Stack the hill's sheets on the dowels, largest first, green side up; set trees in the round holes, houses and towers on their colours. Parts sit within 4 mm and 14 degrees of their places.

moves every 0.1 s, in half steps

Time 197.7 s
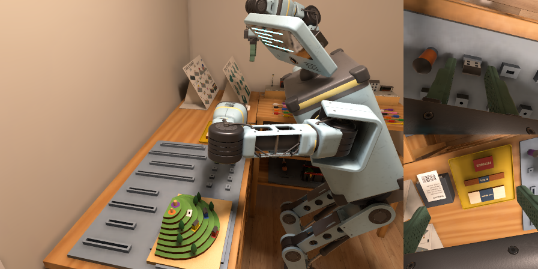C527 R555563562500600500477500403110e623524595 L528650483500600500477500403037e512587408

L500500500502500501481
hold
L501500498500500500500
hold
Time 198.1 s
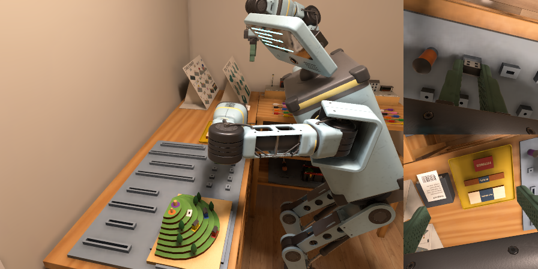C527 R555563562500600500477500403110e623524595 L528650483500600501477501403020e512587408

L500498500
L500488500
L499474497500500500497
L491464482500498500500
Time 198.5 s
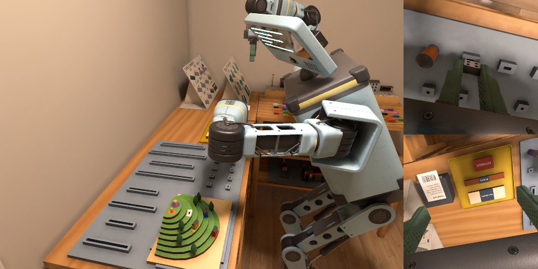C527 R555563562500600500477500403110e623524595 L528647483499600501477501403020e513585407

L484460464
L471460439500498500500
L460462419500498500500
L455468409500496500500e539488407
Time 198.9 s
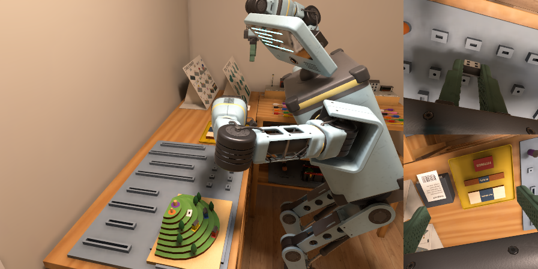C527 R555563562500600500477500403110e623524595 L520638468500600501479501402020e517582393

L454470406e547490410
L456474405498496499500e550494413
L456476405498496499500
L454474404
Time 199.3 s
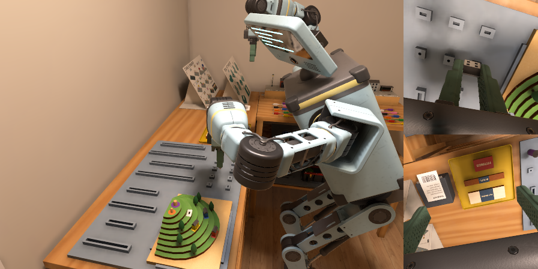C527 R555563562500600500477500403110e623524595 L510632448500600501481501402020e528581375

L454476404500498500500
L454478404500496500500
L454478404498496499500
L454478404497496501500e543502461
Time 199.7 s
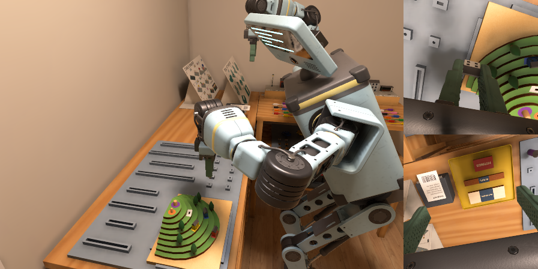C527 R555563562500600500477500403110e623524595 L500627427500600501484501401020e538583362

L454482404e539500468
L454488404500496500500e536504471
L454496404
L456514411497496501500
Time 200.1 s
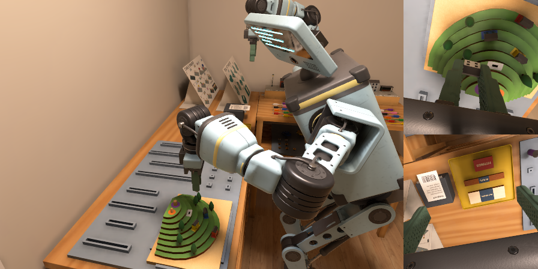C527 R555563562500600500477500403110e623524595 L492625408500600501486501401020e546584356

L462530426497496501500
L477536453
L488534479
L495528494
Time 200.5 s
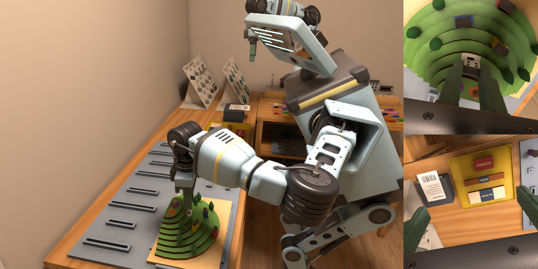C527 R555563562500600500477500403110e623524595 L486632397499600500488500401020e549587354

L498520499
L502510501
hold
L500500500
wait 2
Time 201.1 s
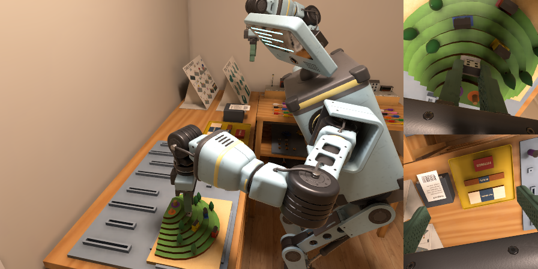C527 R555563562500600500477500403110e623524595 L486634397499600500488500401020e549588353

L499502502500498500500
L497506501500496500500
L497510501500496500500
L500510500
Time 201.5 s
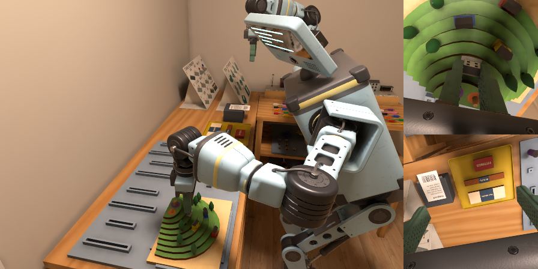C527 R555563562500600500477500403110e623524595 L486636397499600500490500401020e549588354

L500510500
L500512500
L500510500
hold
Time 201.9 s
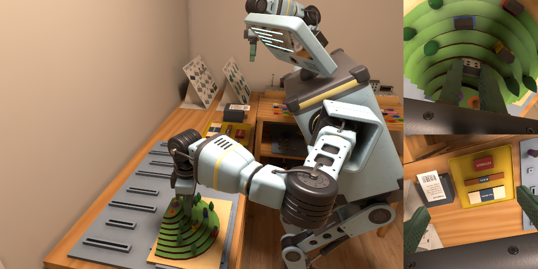C527 R555563562500600500477500403110e623524595 L486638397499600500490500401020e549588353

L500500500
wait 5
L500500500500500500508
hold
hold
hold
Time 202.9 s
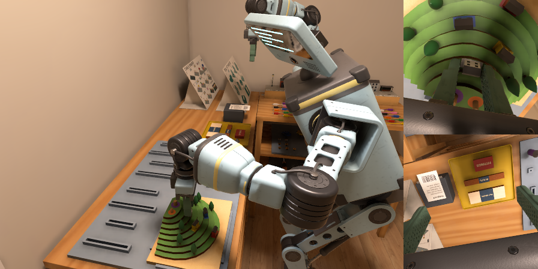C527 R555563562500600500477500403110e623524595 L486638397499600500490500401028e549588353

L500496500
L500486500
L501476503
L506468514
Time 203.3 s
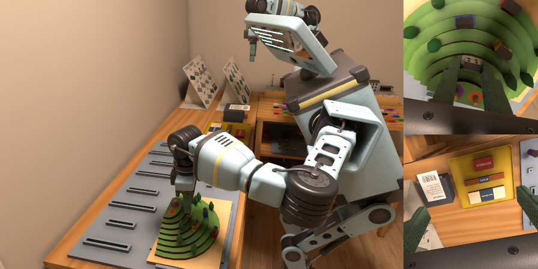C527 R555563562500600500477500403110e623524595 L486635398499600500490500401028e549588354

L513468531500502500500
L527474556500504500500
L535482578500504500507
L539490590
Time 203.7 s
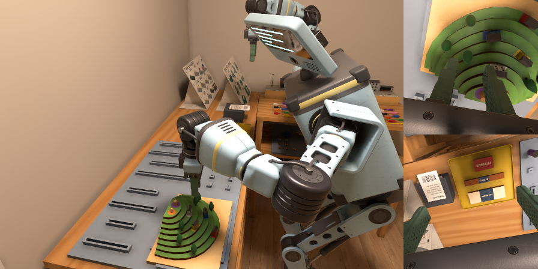C527 R555563562500600500477500403110e623524595 L491629409499600500488500401032e546586356

L542498593501502498500e466490527
L542502595501504498500e465488531
L542504595e458490539
L542504595500504500500e455490545
